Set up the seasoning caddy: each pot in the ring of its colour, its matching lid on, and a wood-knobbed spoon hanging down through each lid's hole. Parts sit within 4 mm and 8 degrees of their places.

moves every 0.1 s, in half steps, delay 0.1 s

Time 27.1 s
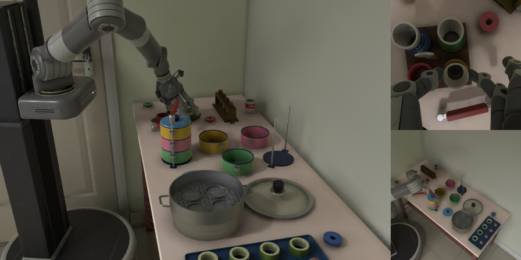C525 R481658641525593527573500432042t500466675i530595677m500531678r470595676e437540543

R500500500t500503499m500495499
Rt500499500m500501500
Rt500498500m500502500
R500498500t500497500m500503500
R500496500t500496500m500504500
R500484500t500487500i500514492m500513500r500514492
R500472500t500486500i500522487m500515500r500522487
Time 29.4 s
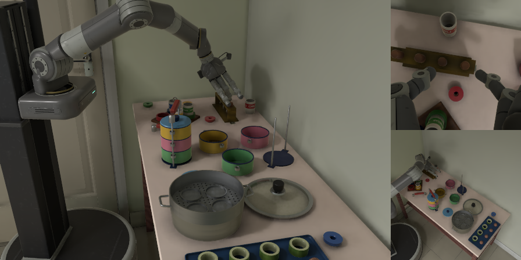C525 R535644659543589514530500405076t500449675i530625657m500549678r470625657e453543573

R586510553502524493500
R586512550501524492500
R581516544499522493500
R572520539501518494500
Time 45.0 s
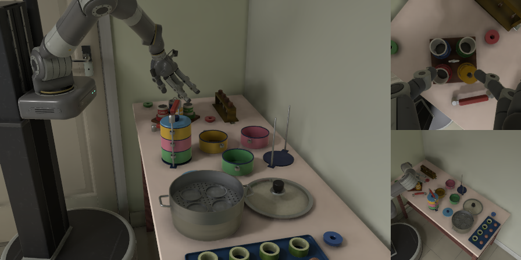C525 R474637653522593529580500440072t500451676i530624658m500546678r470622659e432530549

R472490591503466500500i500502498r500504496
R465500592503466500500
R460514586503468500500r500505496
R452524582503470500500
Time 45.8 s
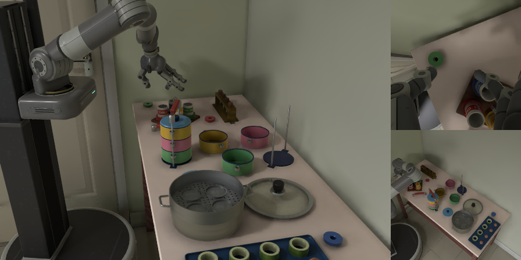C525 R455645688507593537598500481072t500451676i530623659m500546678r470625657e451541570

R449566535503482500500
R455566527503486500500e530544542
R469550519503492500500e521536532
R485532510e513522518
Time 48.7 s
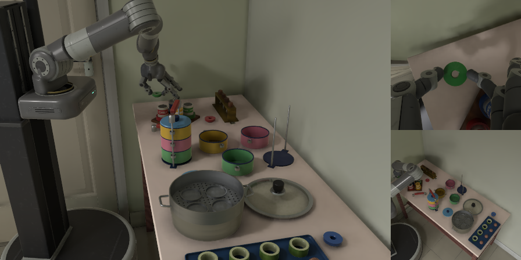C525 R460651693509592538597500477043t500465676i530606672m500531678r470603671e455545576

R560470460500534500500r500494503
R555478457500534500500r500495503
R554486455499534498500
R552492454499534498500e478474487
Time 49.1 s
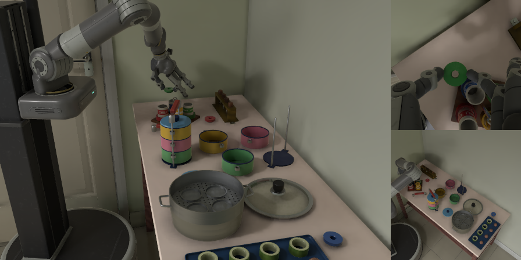C525 R473645684518592534588501452043t500465676i530605672m500531678r470597675e449537572

R551496449500534500500
R549498446500534500500
R542498444499534498500
R535500442499534498500
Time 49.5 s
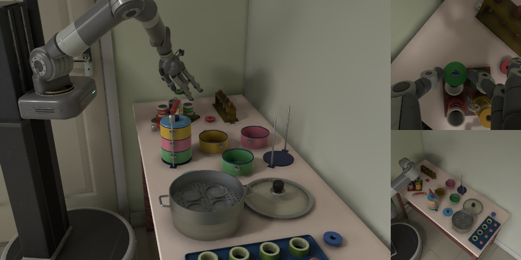C525 R484644672527592528572501431043t500465676i530605672m500531678r470596676e444532569

R531504440500534500500
R527508438500530500500e481486487
R520512455499520498500
R514516476499510498500
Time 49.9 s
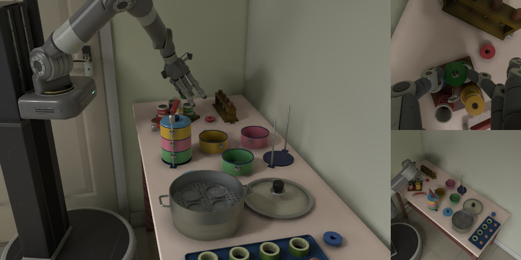C525 R491646659533592521554500416043t500465676i530605672m500531678r470596676e440528566

R506512492
hold
hold
hold
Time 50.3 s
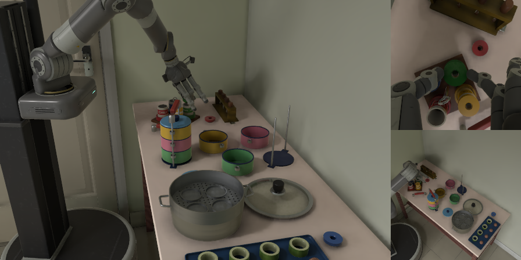C525 R492648657534592520552500414043t500465676i530605672m500531678r470596676e441529567

R500506500
R499514498
R499520498
R500520500
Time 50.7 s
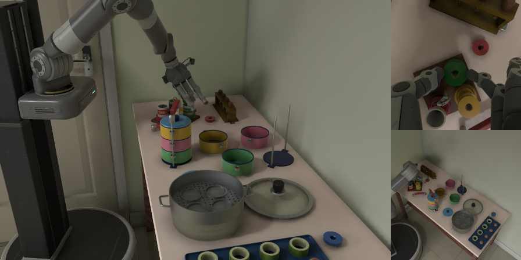C525 R492650657534592520552500414043t500465676i530605672m500531678r470596676e442530567

R500514500
R500508500
hold
hold
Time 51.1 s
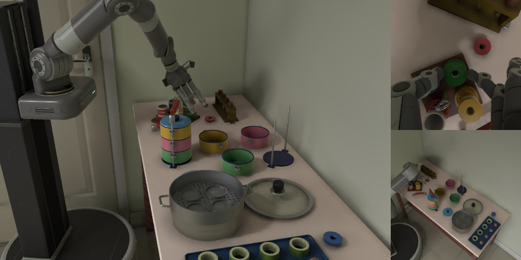C525 R492653657534592520552500414043t500465676i530605672m500531678r470596676e443531568

Rt500508498i500502499m500489497r500499500
Rt500503499i500501500m500496499
Rt500499500m500501500r500501500
R500498500t500498500m500502500r500501500
Rt500497500m500503500
R500496500t500496500m500504500
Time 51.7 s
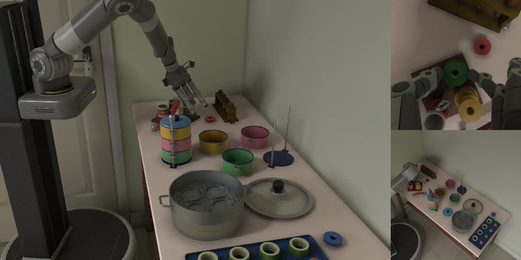C525 R492652657534592520552500414047t500463676i530605672m500534678r470596676e443531568

R500486500t500488500i500508494m500512500r500514492
R502476499i500514489m500512500r500517490
R507468499500502500500i500512491r500519488
R520466499500504503500i500511492r500515490e495496494
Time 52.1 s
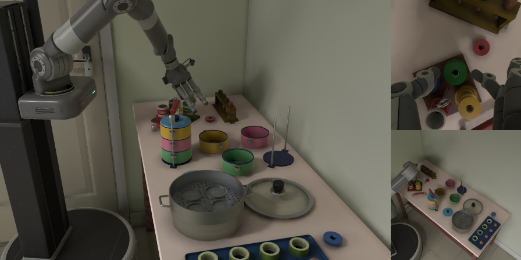C525 R492649657534592520551500414067t500454676i530610669m500544678r470609669e440528567

R543484501498508504500r500511492e513514500
R563510497498512504500i500512490r500508493e529530510
R572534489498512504500i500508493r500505496e537542510
R571548479498512504500e539550506
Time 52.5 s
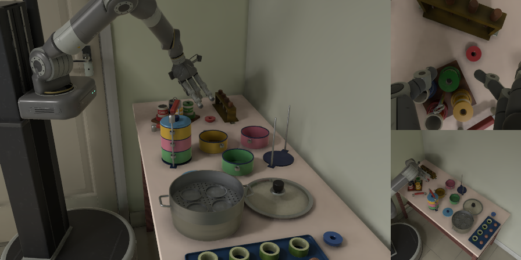C525 R501646657533593517546500411072t500451676i530619662m500546678r470621660e443531568

R559556474498510501500i500503497e537550503
R548558476498508501500
R531544484
R518528490i500504496
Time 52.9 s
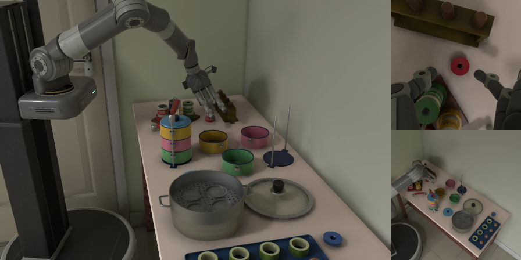C525 R515660651531594513539500408072t500451676i530622660m500547678r470624657e453544569

R506512495
hold
hold
hold
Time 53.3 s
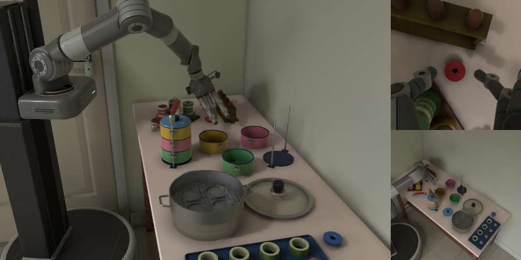C525 R517662651531594513539500408072t500451676i530622659m500547678r470624658e453545569

R500508500t500509500i500503497m500492500
R500516500t500512500m500488500
R500524500t500512500m500488500
R500528500t500512500i500503497m500488500
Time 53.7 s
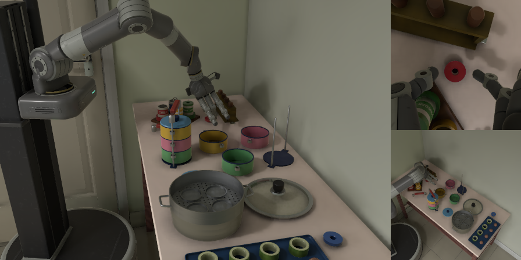C525 R517664651531594513539500408061t500456676i530621660m500541678r470624658e454546569

R498522501t500503499m500496499
R500514500t500502500m500498500
Rt500501500m500498500
Rt500506499i500502498m500491498r500498501
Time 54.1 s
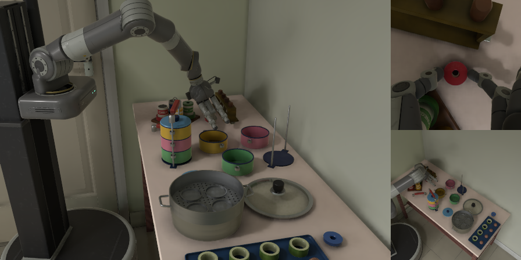C525 R517669651531594513539500408045t500464675i530621661m500533678r470624658e455549570

Rt500509498i500498502m500485496r500494505
Rt500510498i500494505m500485496r500491508
Ri500492506r500492506
Rt500510498i500492506r500494504
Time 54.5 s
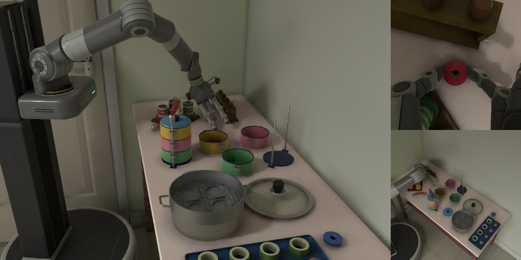C525 R517669651531594513539500408042t500465675i530618663m500531677r470616664e455549570

R500498500i500494504r500495504
R499484498i500495503r500493504
R496468495500502500500i500496503r500493504
R483446480500504500500i500495503r500495503e469460479
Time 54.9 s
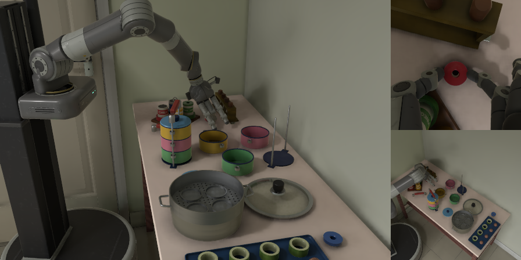C525 R517666650532594513539500408042t500466676i530608670m500531677r470607670e454546569

R465430464500504500500i500495503r500494503e452442465
R446426454500506500500i500499501e439430462
R432432453500506500500i500498501
R420446460501504502500r500496502
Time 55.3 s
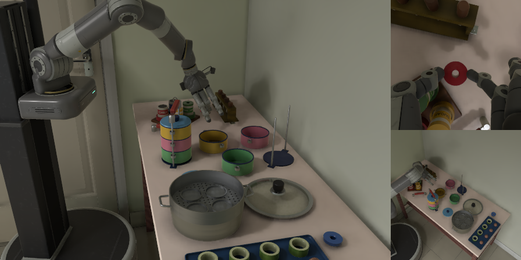C525 R508652642533594512535500406042t500466676i530605672m500531677r470600674e441531562

R409458466500504503500i500499500r500496502
R400472477498506501500i500499500r500496502
R394484492498506501500i500498501e434442511
R396494516500506503500i500496502r500498501
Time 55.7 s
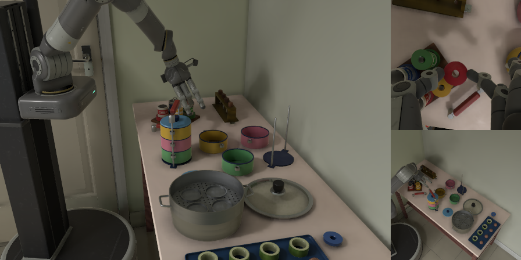C525 R490644636533594511532500405042t500466676i530603673m500531677r470597676e428519560

R406502540500506503500
R423508564498506501500
R444514573498506501500i500497501e521494569
R465520555
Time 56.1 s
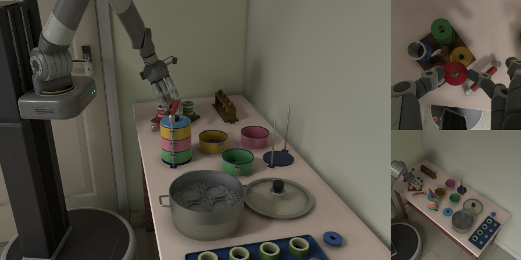C525 R470644644534594509527500404042t500466676i530600674m500531677r470596676e421510572

R479522528
R488512510i500497501
R495504504
hold
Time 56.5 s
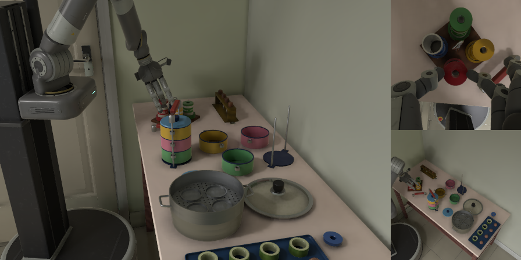C525 R464648652533594508526499403042t500466676i530596676m500531677r470595676e425511580

hold
R500506500
R497514500
R497520500
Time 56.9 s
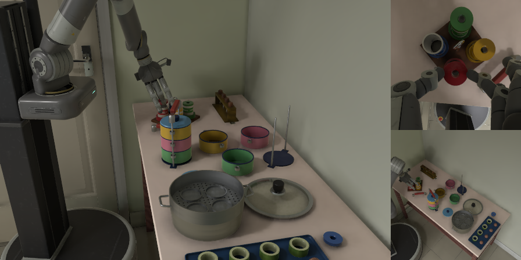C525 R464649652533594508526500403042t500466676i530595676m500531677r470595676e427512580

R500520500
R500514500
R500508500
hold
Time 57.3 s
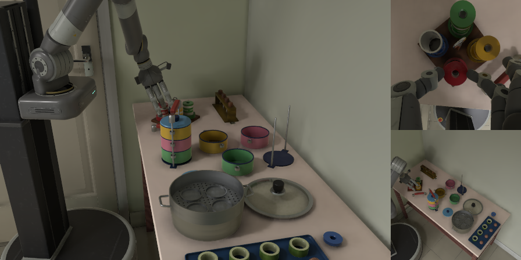C525 R464652652533594509526500403042t500466676i530595676m500531677r470595676e430514581

hold
Rt500507499m500490498
Rt500502499m500496499
Rt500499500m500501500
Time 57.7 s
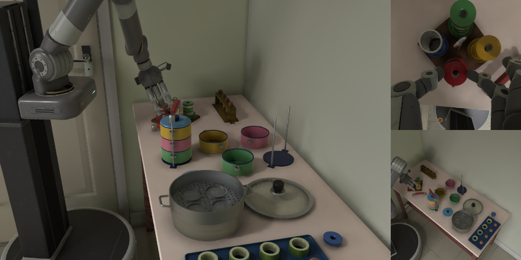C525 R464653652533594509526500403042t500466676i530595676m500531678r470595676e430514581

Rt500498500m500502500
R500498500t500497500m500503500
R500494500t500495500m500504500
R500484500t500488500i500514493m500512500r500514492
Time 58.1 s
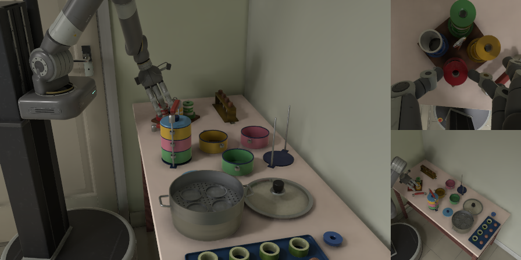C525 R464652652533594509526500403049t500463676i530595676m500535678r470595676e429514581

R503474500t500488500i500520489m500512500r500517490
R517460502500494500500i500522486r500517490
R535452502500488500500i500516489r500516489e484496462
R561454504500478500500i500511491m500502500r500513490e508518444
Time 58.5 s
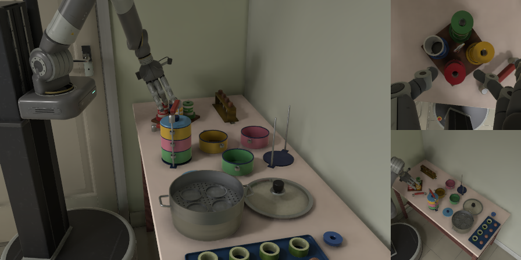C525 R468644652533594510530499405071t500452676i530617663m500546678r470614665e424511577

R583458506501470502500i500507494r500510492e529540434
R592460507501468502500i500503497e539552434
R592458507500468500500i500505496e542558441
R592458507500466500500r500501499e544560453
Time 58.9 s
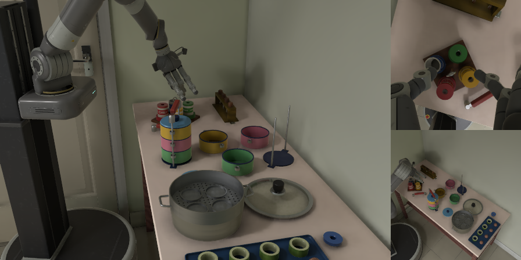C525 R487634654529594517552500414072t500451676i530621661m500546678r470624657e432522563

R593460508500466500500e544562463
R595462507502466499500e546566474
R593462508502466499500e547564487
R593460508499468498500e548562501
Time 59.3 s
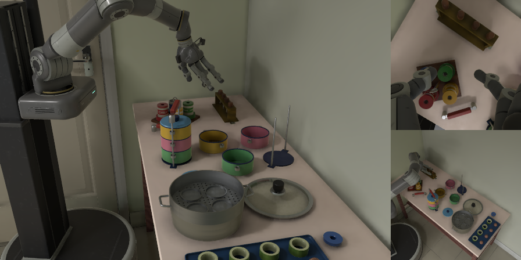C525 R505627655523594524570501429072t500451676i530625657m500546678r470625657e440533557

R593462508499468498500e547558513
R586468509502470499500e545552525
R576478507500474497500e537544529
R554494505500484497500e528534524
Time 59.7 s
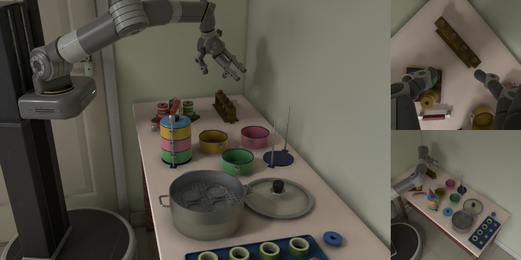C525 R526619658516594529587500450072t500451676i530625657m500546678r470625657e452548562

R531508503499494498500e517524514
R513508500e508512506
hold
R500500500502500499500
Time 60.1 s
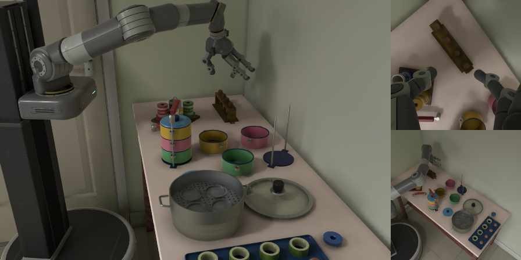C525 R531620658516595529588500453072t500451676i530625657m500547678r470625657e455552564

R500500500
hold
hold
B500500495
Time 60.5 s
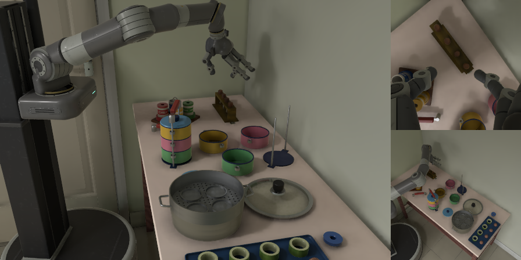C525 R531620658516594529588500453072t500451676i530625657m500547678r470625657e455552563

B500500485
B500500474
R500500497 B500500465
R500500497 B500500456
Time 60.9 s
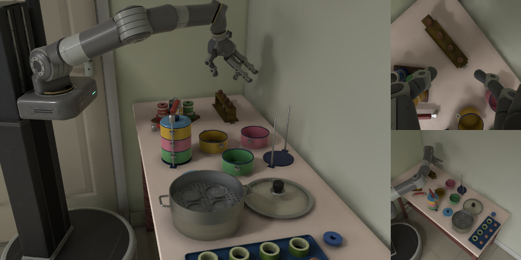C525 R535620645518594528584500446072t500451676i530625657m500547678r470625657e452552556

R500500497 B500500447
B500500440
R500498497 B500500434
B500500429
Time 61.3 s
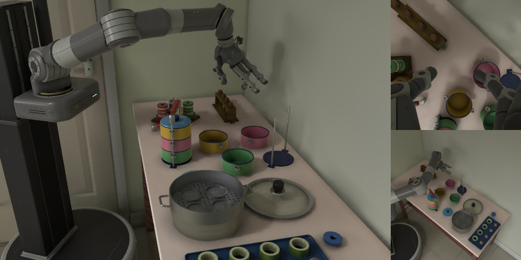C525 R541620612523594524573500432072t500451676i530625657m500547678r470625657e443552540

B500500425
R499500498 B500500423
B500500422
R500500500 B500500422
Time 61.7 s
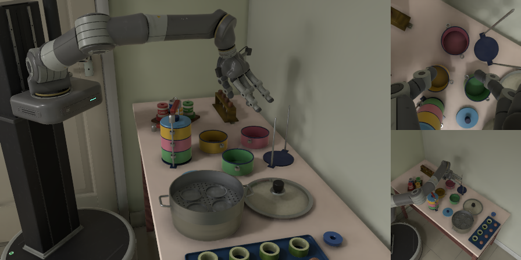C525 R539620568528594518555500417072t500451676i530625657m500547678r470625657e427552521

B500500424
B500500427
B500500432
B500500437
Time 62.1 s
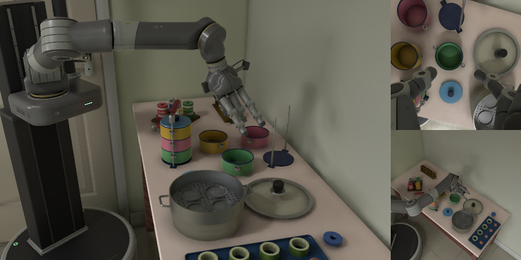C525 R528620528531594512535500406072t500451676i530625657m500547678r470625657e409552507

B500500444
R500500503 B500500453
B500500462
B500500470
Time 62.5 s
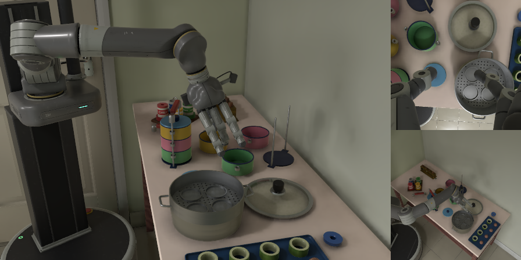C525 R516620503533594507521500402072t500451676i530625657m500547678r470625657e394552500

R501500502 B500500480
B500500491
R503500503 B504500500
B514500505
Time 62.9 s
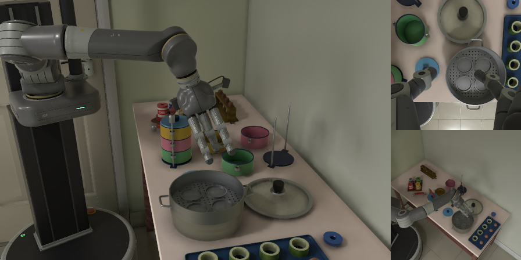C525 R513620497533594506517500401072t500451676i530625657m500547678r470625657e391552498

B526500509
B538500512
B547501515
R502500499 B554501518
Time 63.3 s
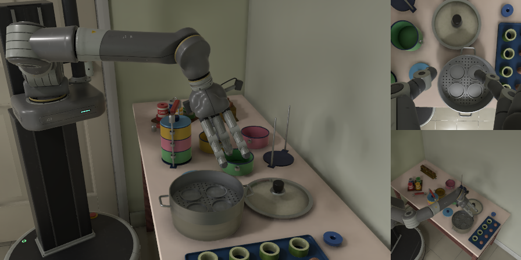C525 R525620489533594507520500402072t500451676i530625657m500547678r470625657e403552486

B559501519
B562501519
B562501519
B560501519
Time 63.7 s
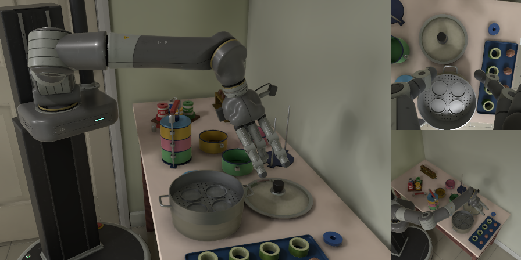C525 R546620477532594508526500404072t500451676i530625657m500547678r470625657e425552467

B555501518
B547501515
B538501511
B527500507
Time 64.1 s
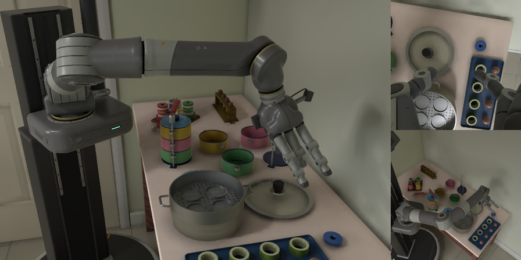C525 R563620470531594510531500405072t500451676i530625657m500547678r470625657e440552456

B515500503
hold
hold
hold
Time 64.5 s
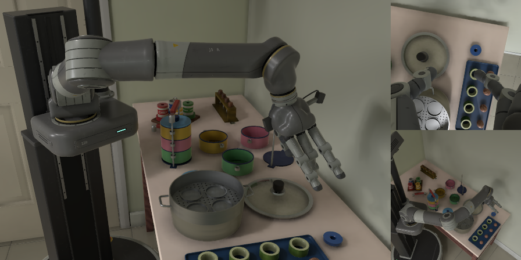C525 R567620467532594510532500405072t500451676i530625657m500547678r470625657e447552450

hold
hold
hold
R506512495500498500500
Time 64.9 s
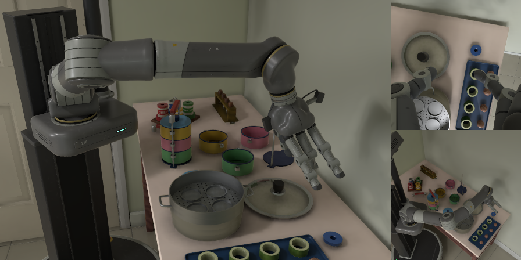C525 R567620467532594510532500405072t500451676i530625657m500547678r470625657e447552450

R515526490500494500500
R529548481500488500500
R539566472500482500500
R547580466500480500500
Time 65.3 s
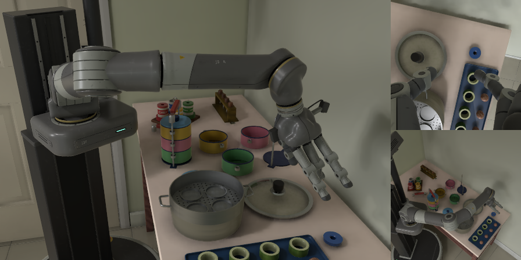C525 R572630463530594513540500408072t500451676i530625657m500547678r470625657e453562450

R550584466500478500500
R550586466499476498500
R550586466499478498500
R548582467499480498500
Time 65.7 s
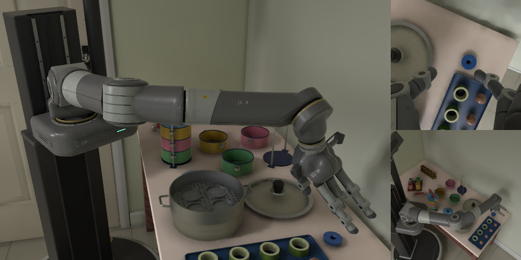C525 R582646457527594518554501416072t500451676i530625657m500547678r470625657e463575452

R544574471497484500500
R530556477497490500500
R518534487
R508514494497500497500
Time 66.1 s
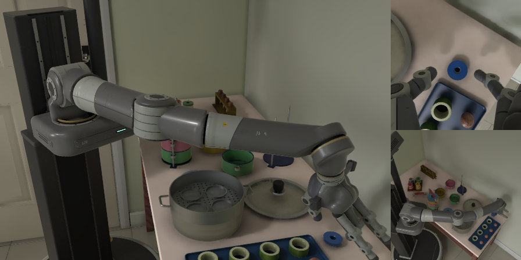C525 R590661451524595521563501422072t500451676i530625657m500547678r470625657e477589463

hold
hold
hold
hold
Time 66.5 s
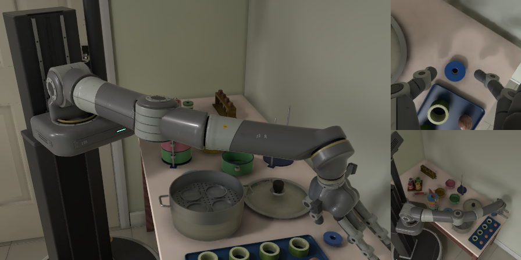C525 R591662451525595520563500422072t500451676i530625657m500547678r470625657e478590464

R500508500t500504500m500496500
R500516500t500512500m500488500
R500526500
R500528500t500512500m500488500
R500522500t500501500i500499500m500498500
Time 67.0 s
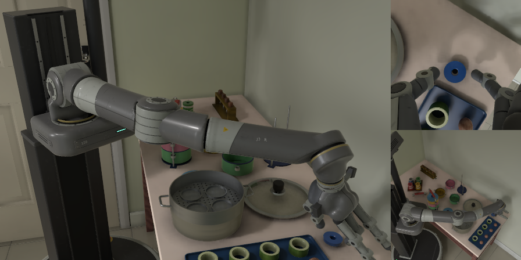C525 R590666451525595520563500422056t500459676i530625657m500538678r470625657e478592464

R500512500t500504500i500497502m500493499r500497502
Rt500505500i500500499m500496500r500499500
Rt500505500i500501499r500501499
R500500500t500501500m500499500
